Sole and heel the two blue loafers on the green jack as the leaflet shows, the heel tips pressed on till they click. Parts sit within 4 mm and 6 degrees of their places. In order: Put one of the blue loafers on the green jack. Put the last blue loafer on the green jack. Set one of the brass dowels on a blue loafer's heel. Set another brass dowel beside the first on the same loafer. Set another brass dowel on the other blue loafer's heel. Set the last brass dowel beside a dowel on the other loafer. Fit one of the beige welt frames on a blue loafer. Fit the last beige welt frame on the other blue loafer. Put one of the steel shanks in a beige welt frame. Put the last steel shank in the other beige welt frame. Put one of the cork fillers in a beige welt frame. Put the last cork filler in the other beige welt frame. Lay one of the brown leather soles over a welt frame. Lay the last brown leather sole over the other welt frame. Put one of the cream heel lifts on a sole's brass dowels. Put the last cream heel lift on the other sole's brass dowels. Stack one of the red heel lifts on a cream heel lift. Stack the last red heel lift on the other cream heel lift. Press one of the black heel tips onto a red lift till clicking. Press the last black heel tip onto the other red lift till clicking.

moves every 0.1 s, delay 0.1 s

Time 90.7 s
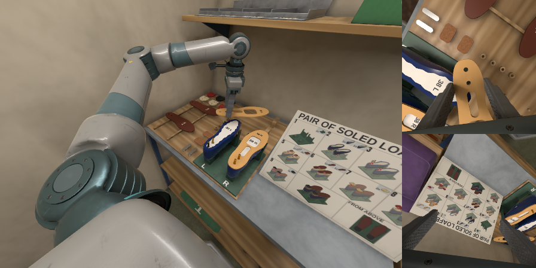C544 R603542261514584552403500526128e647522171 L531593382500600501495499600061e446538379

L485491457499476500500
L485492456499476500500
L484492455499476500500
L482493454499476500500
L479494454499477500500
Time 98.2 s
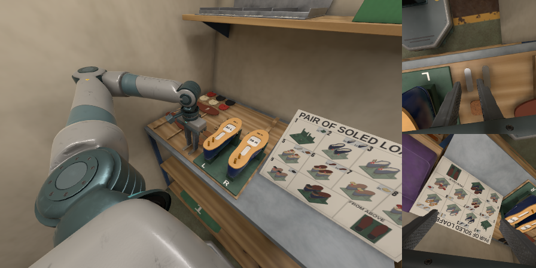C544 R603542261514584553403500526128e647521171 L491622356500600500427500568032e407551368

L499518499
L499518500
L499515499
L499512499
hold
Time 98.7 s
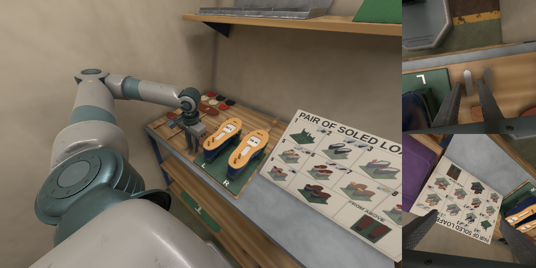C544 R603542261514584552403500526128e647521171 L491629357500600500427500568032e407553368

L500503499
hold
L500499499500500500479
hold
hold
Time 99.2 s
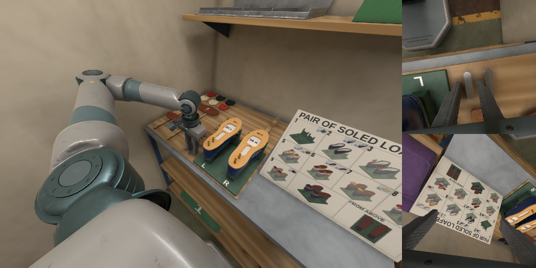C544 R603542261514584553403500526128e647521171 L491631356500600500427500568015e407554368

hold
L500497499
L501484500
L502467501
L507450504
L512439506
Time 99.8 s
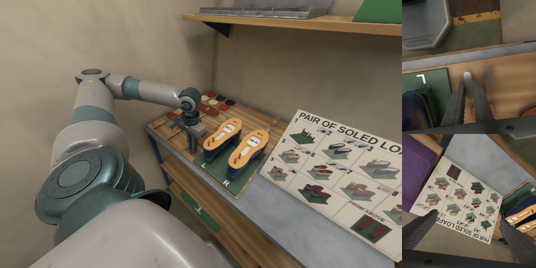C544 R603542261514584552403500526128e647521171 L491625357500600500427500568015e407552368

L520435506
L527435504e532472514
L537440498e543468517
L544447490
L552459480
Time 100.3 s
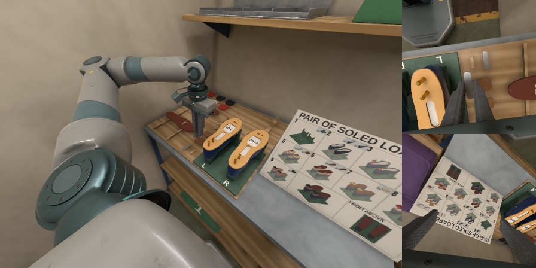C544 R603542261514584552403500526128e648521171 L502599359500600500427500568015e421541373

L556471472
L559484465
L559494461e573480509
L557504460e572484505
L553511462
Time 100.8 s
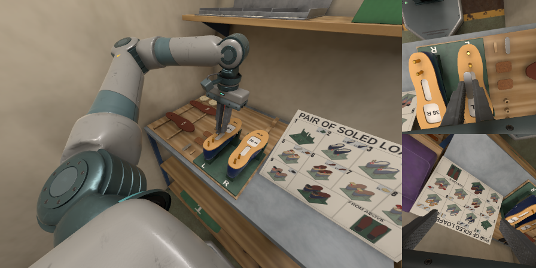C544 R603542261514584552403500526128e647521171 L526590346499600500427499568015e451530379

L545516466
L536518472
L524520480
L514519488
L506514494
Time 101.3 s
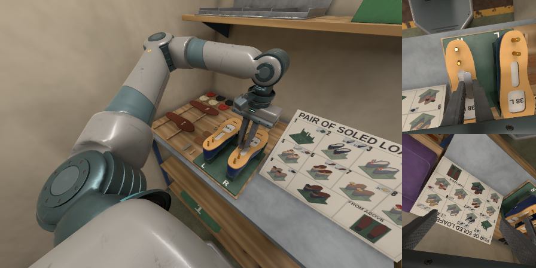C544 R603542261514584553403500526128e647521171 L541596335499600500427499568015e469530379

hold
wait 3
L499499500
hold
L498499501
hold
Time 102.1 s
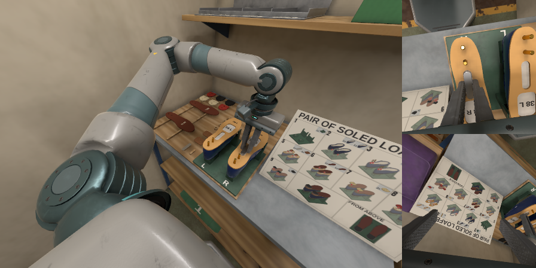C544 R603542261514584553403500526128e647521171 L543600333500600500427500568015e472532379

hold
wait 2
L499500499
L500501499
L500502499
L500504499
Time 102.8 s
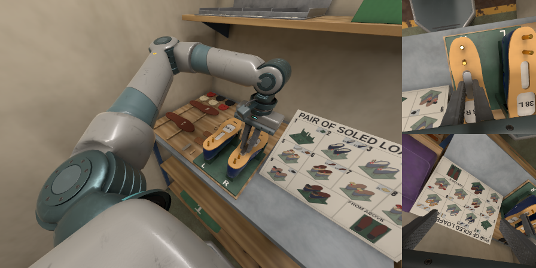C544 R603542261514584553403500526128e647521171 L543600333500600500427500568015e472532379

L499504499
L499503499
hold
hold
hold
hold
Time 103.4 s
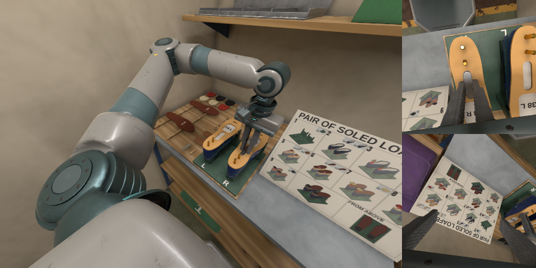C544 R603542261514584553403500526128e647521171 L544601333500600500427500568015e472533379

L499499500
L499497500
hold
L499499499500499500510
L498500499500499500505
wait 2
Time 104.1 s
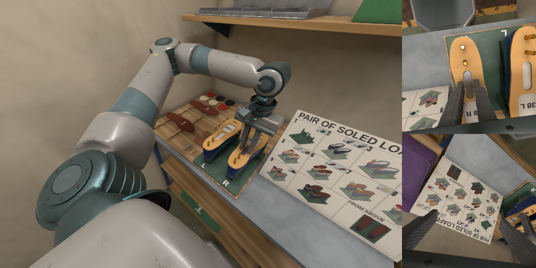C544 R603542261514584553403500526128e647521171 L543601333500600500426500567020e472533379

L499498500
L496490502
L491482505500500500512
L477479516
L463481527
L451486536e435502501
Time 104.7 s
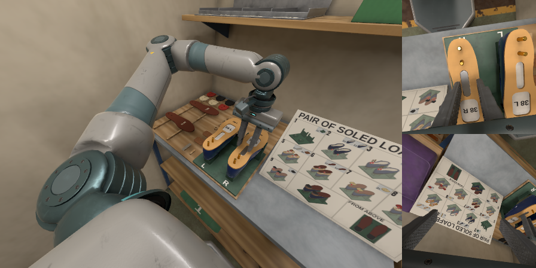C544 R603542261514584553403500526128e647521171 L541597335499600500426500568032e468531379

L445490542500501500500
L443494543
L442498543
L441507537
L440516530
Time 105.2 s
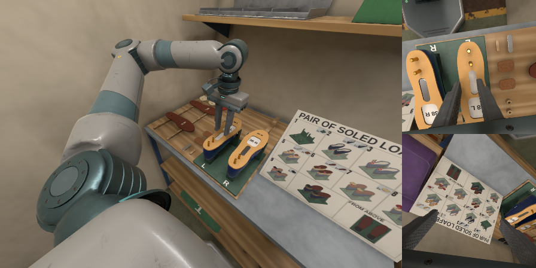C544 R603542261514584553403500526128e647521171 L517593354500600499427500568032e433537377

L439526522501500500500
L440534516
L445540511
L451543507
L462542504
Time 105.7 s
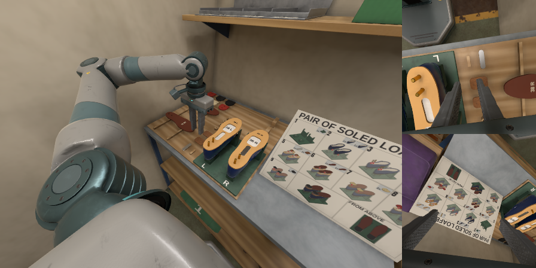C544 R603542261514584553403500526128e648521171 L495604362501600500427501568032e410546369

L471540502
L483534501
L490528500
L496517500
hold
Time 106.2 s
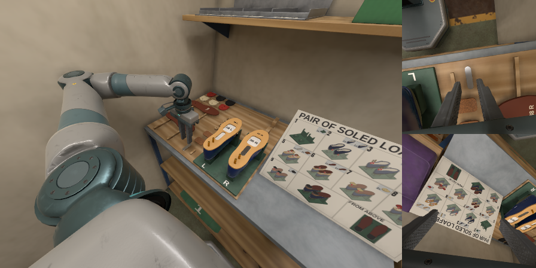C544 R603542261514584552403500526128e648521171 L483621364500600500427500568032e398553362

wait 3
L500499499
hold
L501499498
hold
hold
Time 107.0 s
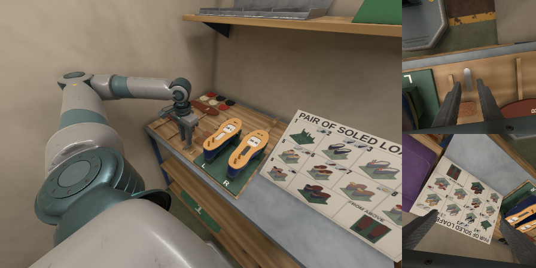C544 R603542261514584552403500526128e648521171 L483623364500600500427500568032e398554362

hold
hold
L500506499
L499513499
L499518499
L500518499
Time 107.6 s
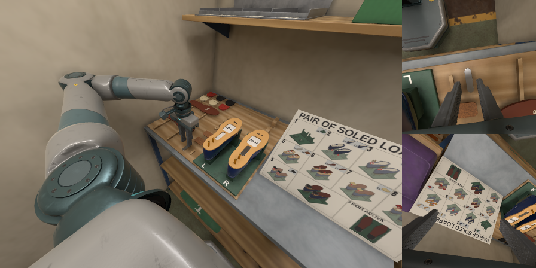C544 R603542261514584553403500526128e648521171 L483625364500600500427500568032e398554362

L500515499
L500512499
hold
L499503500
hold
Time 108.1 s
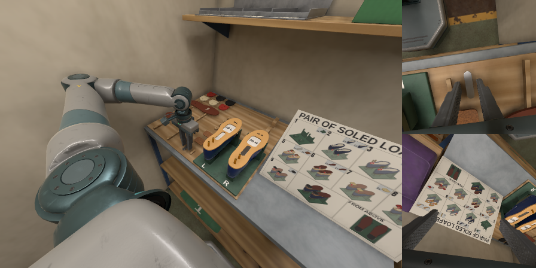C544 R603542261514584552403500526128e648521171 L483631364500600500427500568032e398555362

L500500499500500500479
L500499499
hold
hold
L500496499
Re500500501 L502484499e503493502
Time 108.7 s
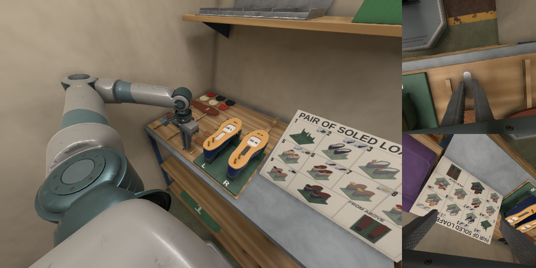C544 R603542261514584552403500526128e648521171 L483631364500600500427500568015e398555362

L506469499
L515455500
L524446499
L533443498
L539443497
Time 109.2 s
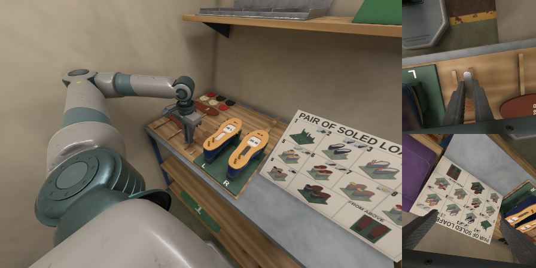C544 R603542261514584553403500526128e648521171 L487619364500600500427500568015e402552365

L544447493e550472523
L547452488
L550463483
L550476479
L546491478
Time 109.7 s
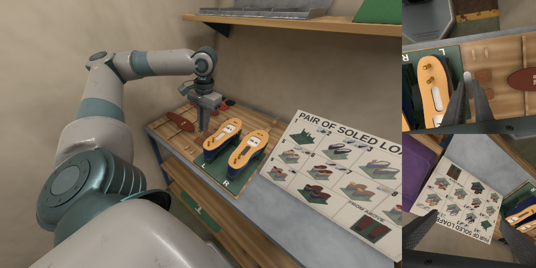C544 R603542261514584552403500526128e647521171 L506597361500600500427500568015e422541374

L540502480
L528511485
L516515491
L506512496e507503502
L501506498e503499500
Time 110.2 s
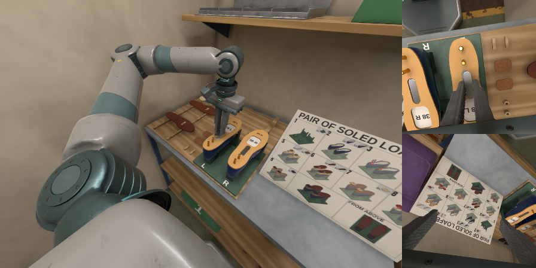C544 R603542261514584552403500526128e647521171 L521599354499600500427499568015e440538379

Le501499500
hold
hold
hold
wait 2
L498499500
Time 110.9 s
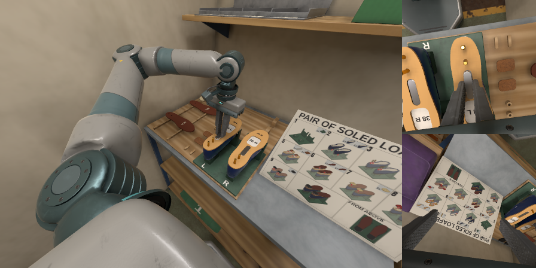C544 R603542261514584553403500526128e647521171 L521600353500600500427500568015e441538379

hold
hold
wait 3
L500500499
L500502499
L500504499
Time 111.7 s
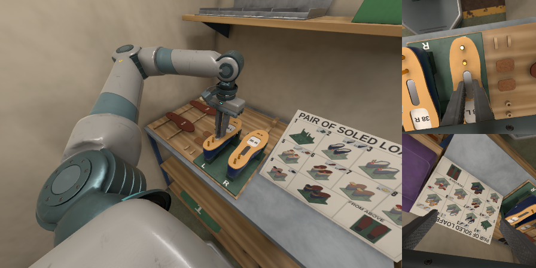C544 R603542261514584553403500526128e647521171 L521600354500600500427500568015e440538379

L500505499
hold
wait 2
L499498499
L499497499
hold
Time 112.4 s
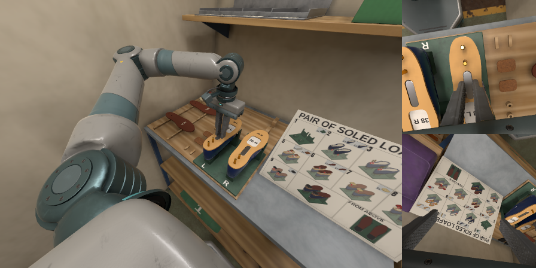C544 R603542261514584553403500526128e647521171 L521601354500600500427500568015e440539379

L499499499500500500510
L499500499500500500505
hold
hold
L499497500500501500500
L498488501500507500500
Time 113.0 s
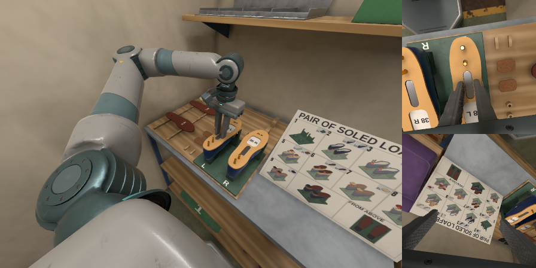C544 R603542261514584553403500526128e647521171 L521601353500600500427500568020e440538379

L497479503500514500536
L493477509500520500500
L488481515500522500500
L484489519500523500500
L482495520500523500500
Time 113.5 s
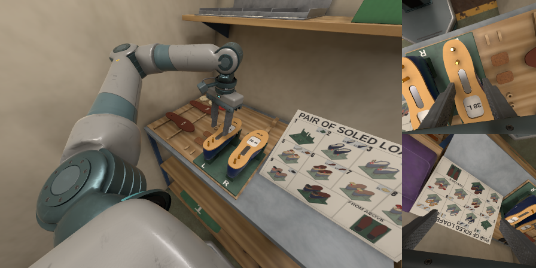C544 R603542261514584553403500526128e647521171 L519594357500600500444500583056e436537378

L481501519500523500500
L481503518500523500500
L482505517501523500500e480505495
L482507516501523500500e481506495
L482509514501523500500
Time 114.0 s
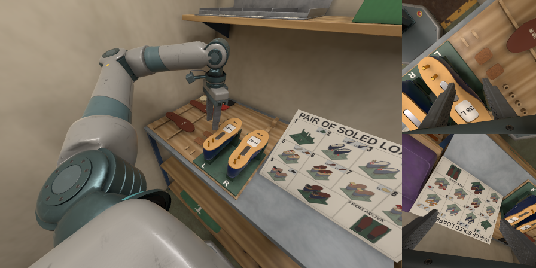C544 R603542261514584553403500526128e647521171 L511595365500600500475500597056e427540376

L482511512500523500500
L483513511500523500500
L484515510500523500500
L485516509500523500500
L486518507501523500500
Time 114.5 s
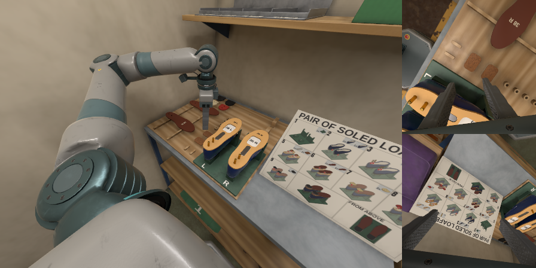C544 R603542261514584553403500526128e647521171 L504601371500600499509501600056e419545373

L489520506501523500500
L490523504501523500500
L492525503500523500500
L494526502500523500500
L495527502500523500500
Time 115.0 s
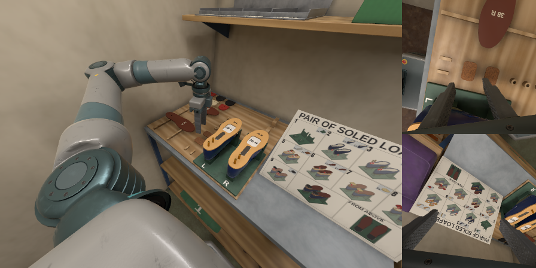C544 R603542261514584553403500526128e647521171 L501609373500600500538500592056e416549372

L497528501500522500500
L498527500500520500500
L499524500501516500500
L499516499501510500500e501502500
hold
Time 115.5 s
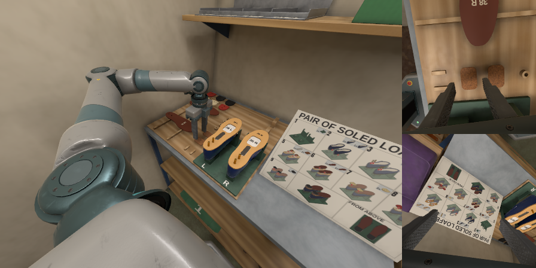C544 R603542261514584552403500526128e647521171 L499621374500600500565500576056e414553371

L499501499500502500500
hold
hold
hold
L500506499
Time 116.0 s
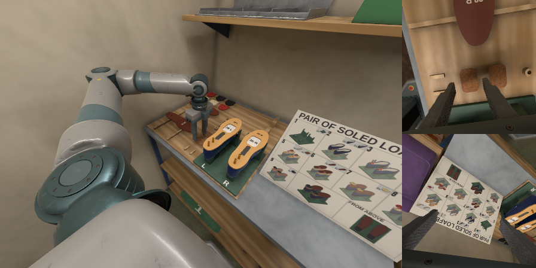C544 R603542261514584553403500526128e647521171 L499623374500600500568500573056e414553371

L500512499
L500518499
L500518500
L499516499
L500512499
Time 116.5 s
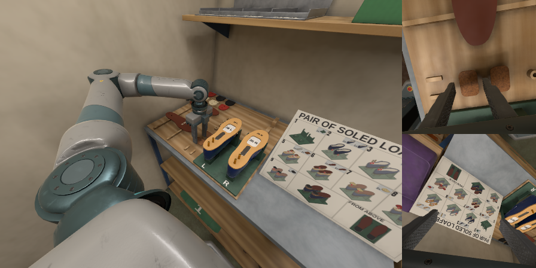C544 R603542261514584552403500526128e647521171 L499629374500600500568500573056e415555372

hold
hold
hold
L499499499500500500479
hold
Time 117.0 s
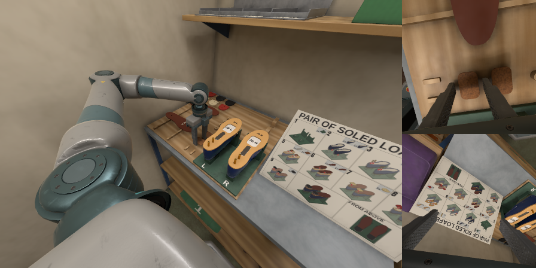C544 R603542261514584552403500526128e647521171 L499631374500600500568500573039e415556372

hold
hold
L500497499500499499500
L500484499500494499500
L501468499500488500500
L503453499500482500500
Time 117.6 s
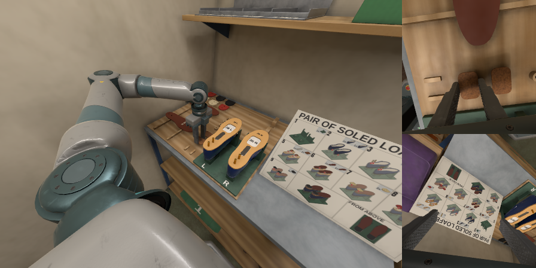C544 R603542261514584552403500526128e647521171 L499629374500600500565500576039e414555371

L506446498500478500500
L509446496500476500500e514481505
L513448495500476501500e518479507
L517452494500476501500e522477508
L520456493500475500500e526479508
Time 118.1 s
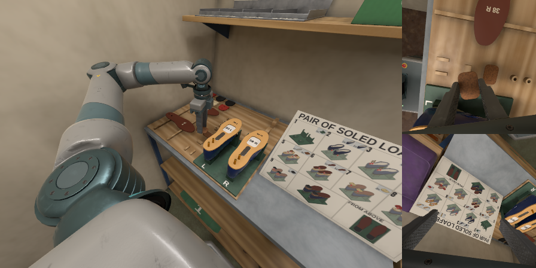C544 R603542261514584552403500526128e648521171 L504606373500600500535500594039e419547373

L525461490500475500500
L530466488500475500500
L535474486500475500500
L538480485500475500500
L540487483500475500500
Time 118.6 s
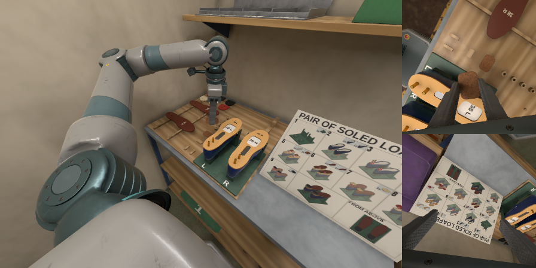C544 R603542261514584552403500526128e647521171 L515593369500600500502500600039e430540376

L541492482500476500500
L541497481500476499500
L542500479500475499500e545490504
L542502477500475499500e546489502
L543504476500475499500
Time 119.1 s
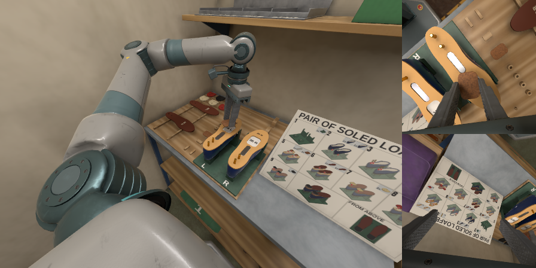C544 R603542261514584552403500526128e647521171 L534591360500600500463500593039e452534379

L542506473500475500500
L542508471500476499500
L539510470500478499500
L534513472500480499500
L523516479500484499500
